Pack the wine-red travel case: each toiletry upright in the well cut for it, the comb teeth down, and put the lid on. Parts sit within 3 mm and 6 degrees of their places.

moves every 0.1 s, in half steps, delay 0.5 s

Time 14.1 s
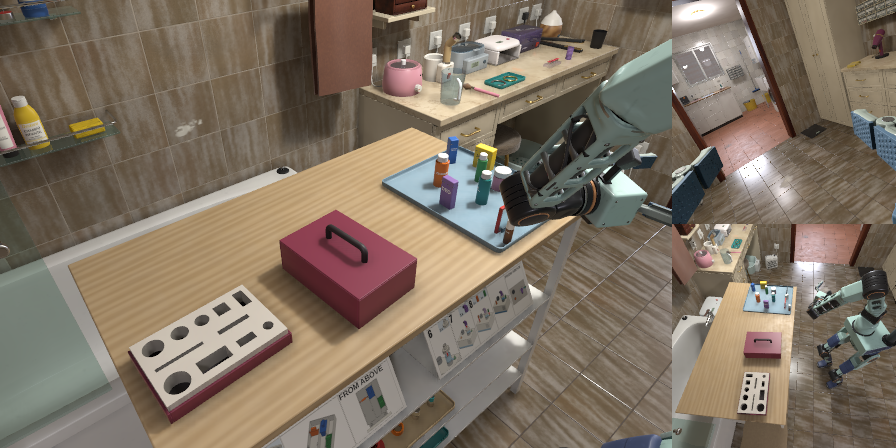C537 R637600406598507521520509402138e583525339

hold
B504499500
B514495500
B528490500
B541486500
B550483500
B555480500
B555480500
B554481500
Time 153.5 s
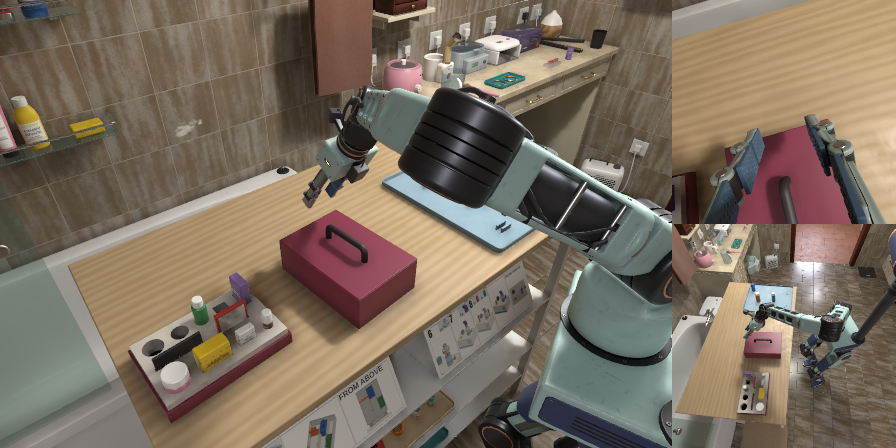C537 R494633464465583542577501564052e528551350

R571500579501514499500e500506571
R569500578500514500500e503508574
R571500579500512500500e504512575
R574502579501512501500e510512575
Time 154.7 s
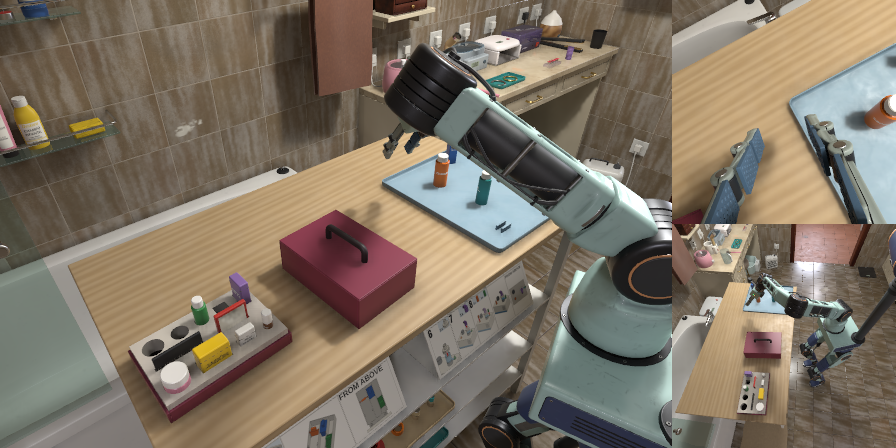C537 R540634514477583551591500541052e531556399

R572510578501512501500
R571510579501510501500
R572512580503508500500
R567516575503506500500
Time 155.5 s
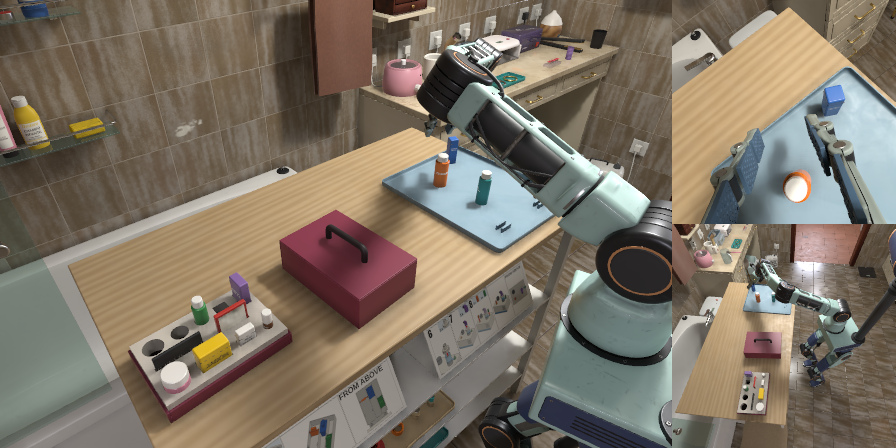C537 R571637549486583554597500524052e550569432

R503508506
hold
hold
hold
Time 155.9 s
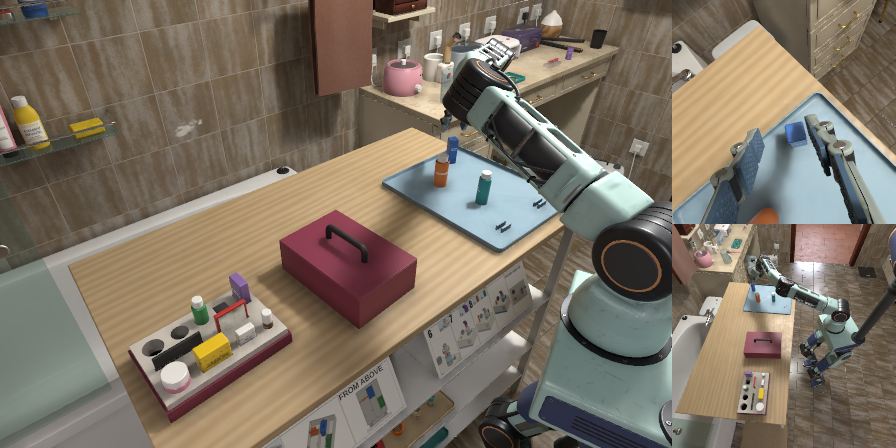C537 R583642561488583554598500522052e560576442

R497512497500502500500
R497526497
R497538497500502500500
R499540499500502500500e492526503
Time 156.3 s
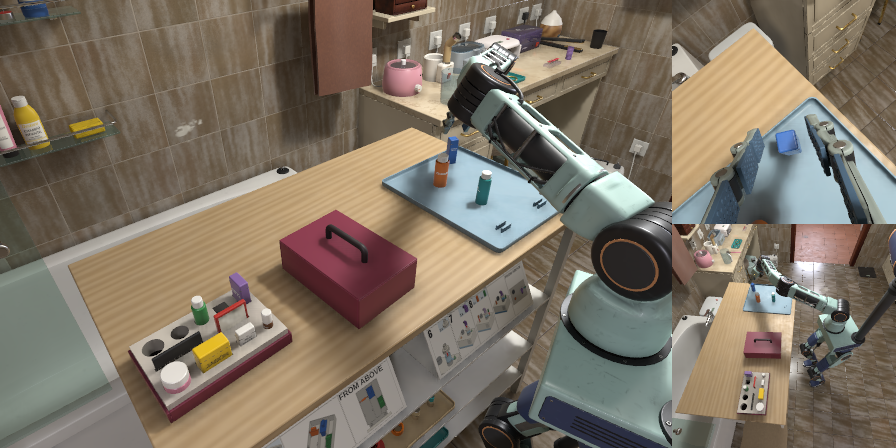C537 R584643563488583555598500522052e561576442

R500534500500502500500e494522503
R500524500
R501516499
R501516499
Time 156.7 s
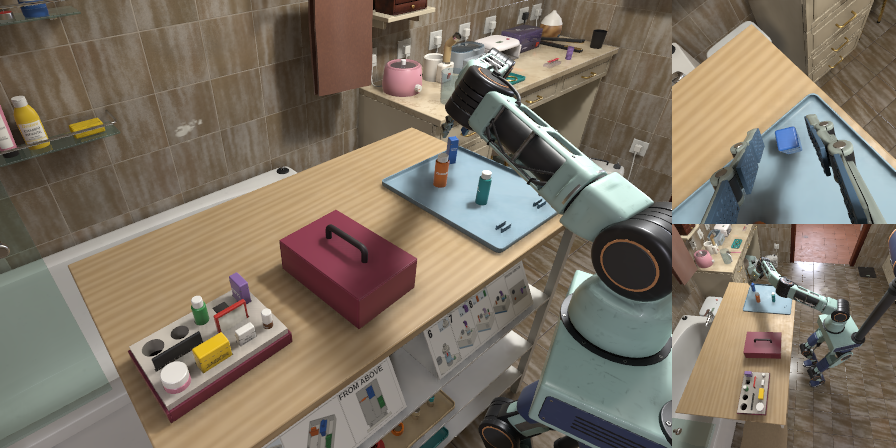C537 R583649562489583555598500521052e560578442

R500512500
hold
hold
R500498500500500500465
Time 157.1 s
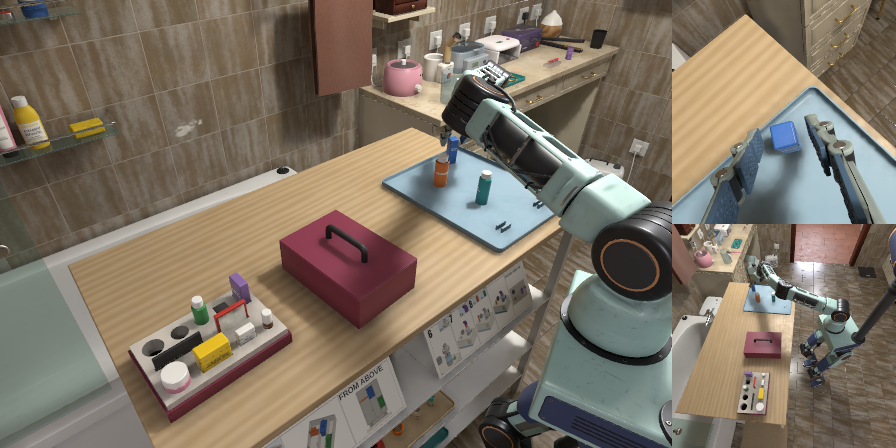C537 R583654562489583555598500520052e559582443

hold
R500500500
hold
hold
hold
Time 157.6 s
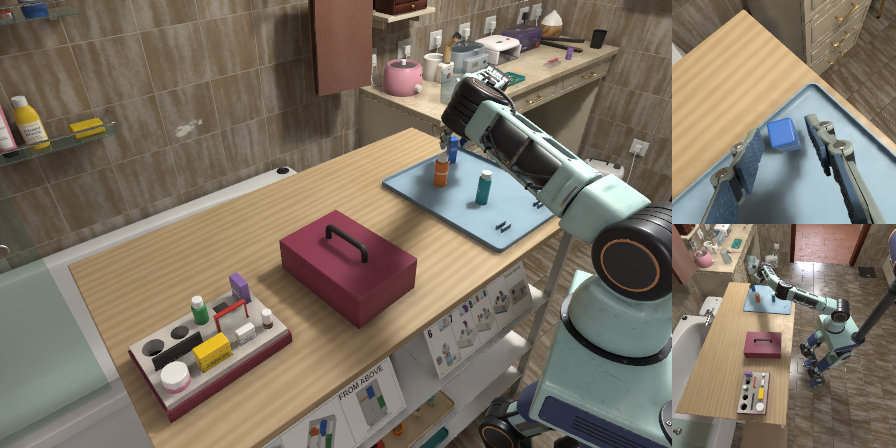C537 R583656562489583555598500520052e559582443

hold
hold
R500486500
R497466500
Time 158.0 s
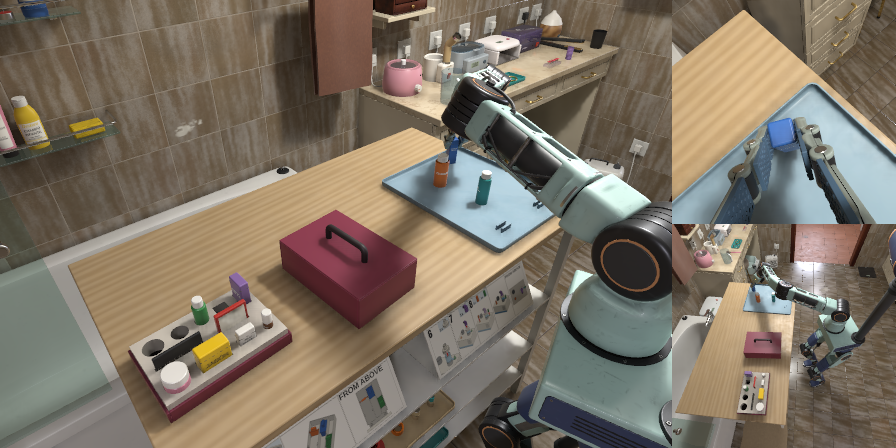C537 R583656562489583555598500520025e559582443

R489438489500498500500
R476422476500496500500
R457424455500490500500
R442438436499484499500
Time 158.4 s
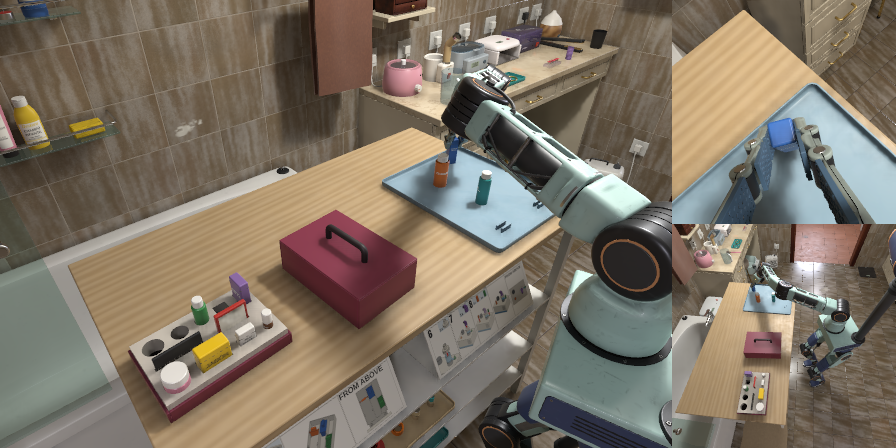C537 R583655562489583555598500520025e559582443

R431454425499478499500e453450442
R426464424497472500500e460456444
R423474421497466500500
R425478420499464501500
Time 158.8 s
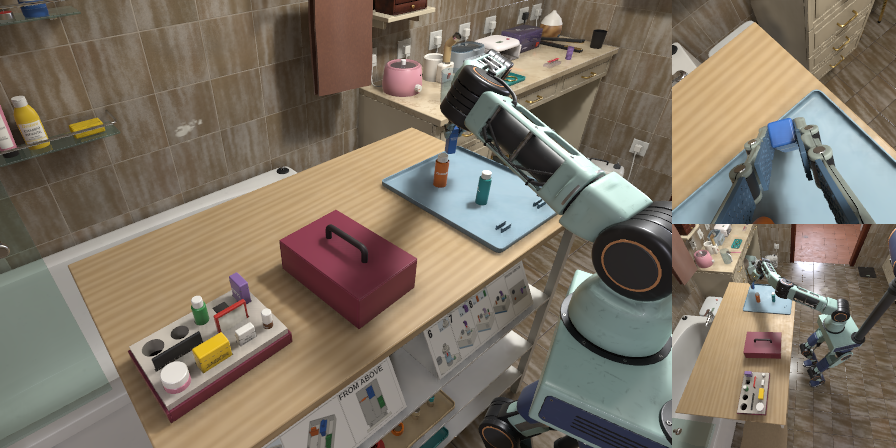C537 R580641558488582555598500522025e554572437

R423484418499462501500
R422486417497462500500
R423488418499462499500e483470449
R422490417500462500500e483472449
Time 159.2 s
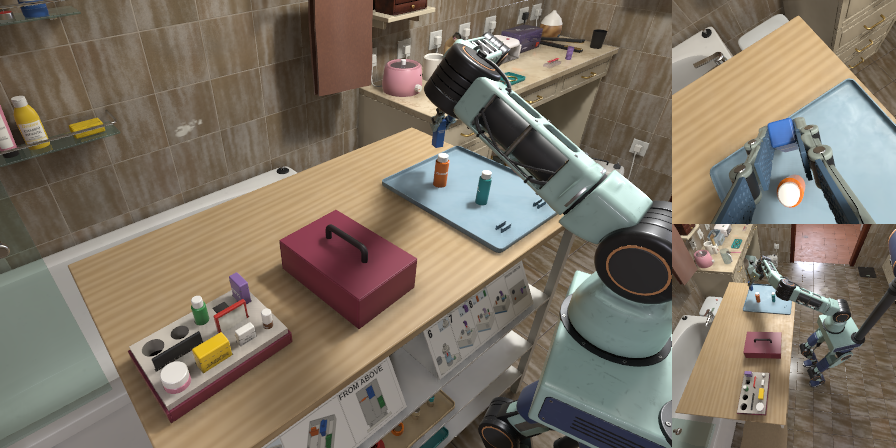C537 R562631540476582551590499543025e545561424

R422492414499462501500e487472451
R423494415497462500500e490474453
R423496418497462500500e493478456
R423496418499464501500e494480455
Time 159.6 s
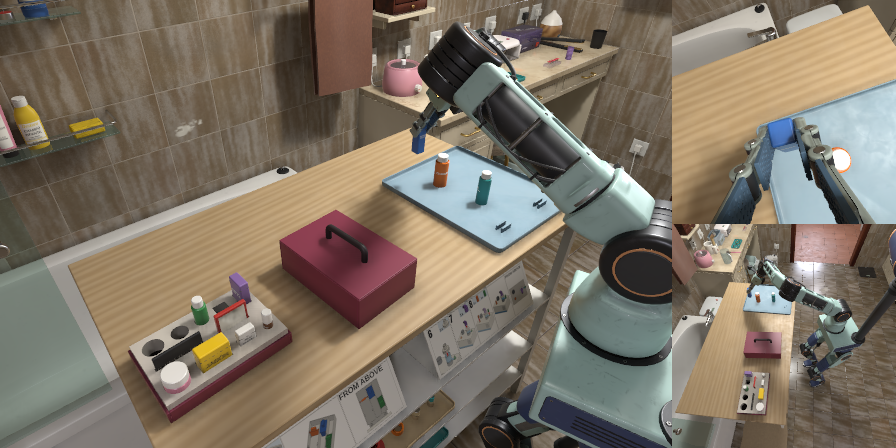C537 R548628525465582544578500563025e541552412

R423498415500462500500e494482455
R422498414500462500500e494484458
R421498415497462500500e494486460
R426500418497464500500e496488465
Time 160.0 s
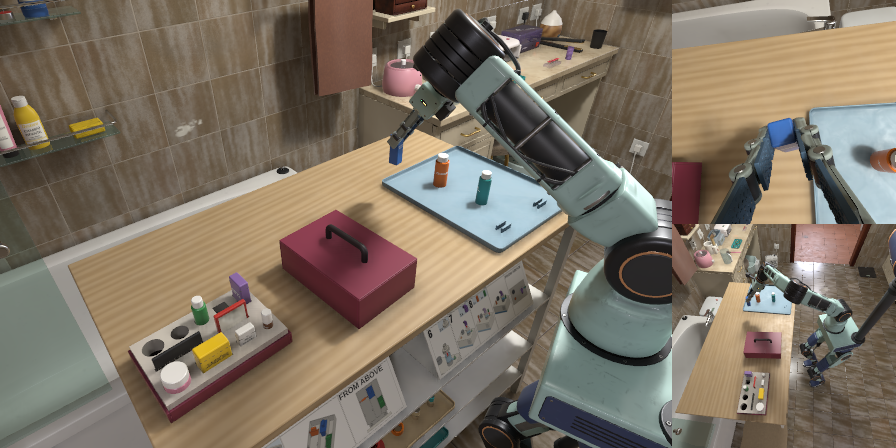C537 R531626506454583533557499582025e539546401

R425500417499464501500e496490465
R425500414500462500500e496494465
R425500414500462500500e494496466
R426500418499464501500e494498472
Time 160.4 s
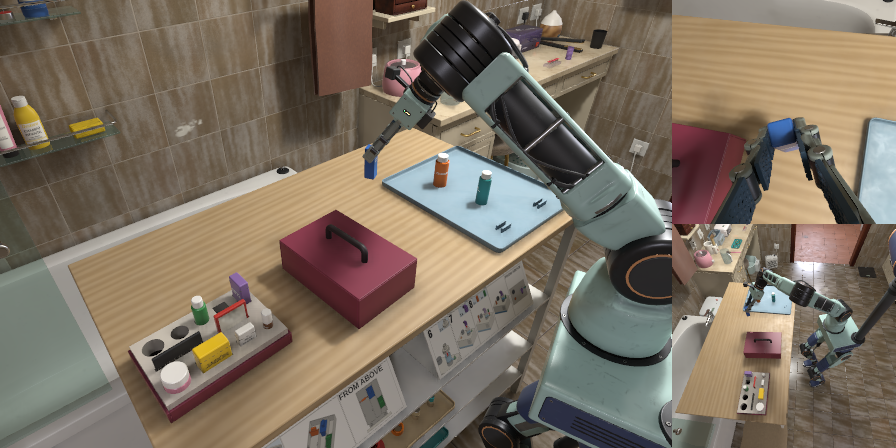C537 R514626488447582519533499594025e537542391

R425500417499464501500e491502475
R425502417499464501500e490504476
R425502417500464500500e489506477
R426502418499464501500e489510480
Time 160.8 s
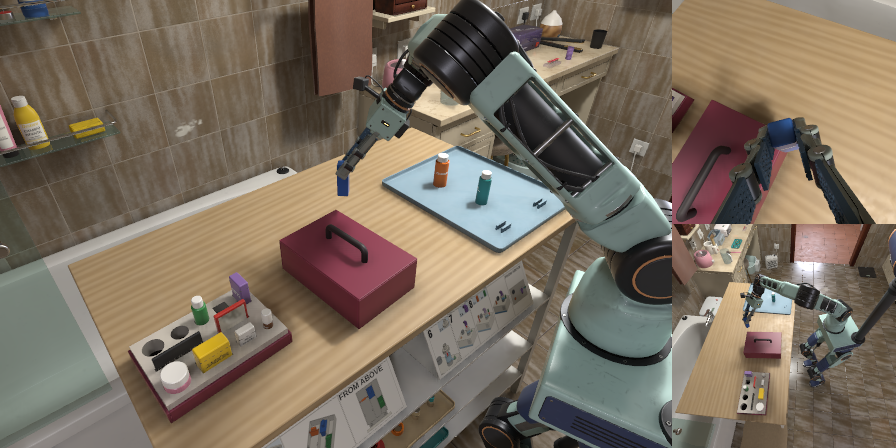C537 R496626467444583502502499600025e536540382

R425502417499464501500e487514482
R425502417499464501500e484518484
R425502417500464503500e483520486
R428504417500466503500
